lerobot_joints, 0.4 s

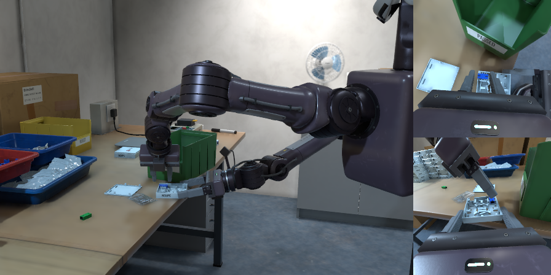R joints 73 -17 -116 66 14 -26 -91, 477 388 14, 49 84 -22, 86 -50 0, 85. L joints -17 103 5 100 -41 16 -97, 533 431 43, 48 -26 -84, -48 -88 0, 34. Torso joints 527. Camera -578 909 428, 85 -48 -21, -49 -87 1
{"right_j1.pos": 73.1, "right_j2.pos": -17.0, "right_j3.pos": -115.5, "right_j4.pos": 65.6, "right_j5.pos": 14.4, "right_j6.pos": -25.8, "right_j7.pos": -91.5, "right_grip.pos": 77, "left_j1.pos": -17.5, "left_j2.pos": 103.3, "left_j3.pos": 5.1, "left_j4.pos": 100.0, "left_j5.pos": -41.4, "left_j6.pos": 16.3, "left_j7.pos": -96.8, "left_grip.pos": 31, "t1.pos": 527.5}

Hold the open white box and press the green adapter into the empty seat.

{"right_j1.pos": 73.1, "right_j2.pos": -16.9, "right_j3.pos": -115.4, "right_j4.pos": 65.6, "right_j5.pos": 14.3, "right_j6.pos": -25.9, "right_j7.pos": -91.4, "right_grip.pos": 72, "left_j1.pos": 7.6, "left_j2.pos": 102.6, "left_j3.pos": -16.6, "left_j4.pos": 99.6, "left_j5.pos": -47.7, "left_j6.pos": 13.5, "left_j7.pos": -90.7, "left_grip.pos": 41, "t1.pos": 527.4}
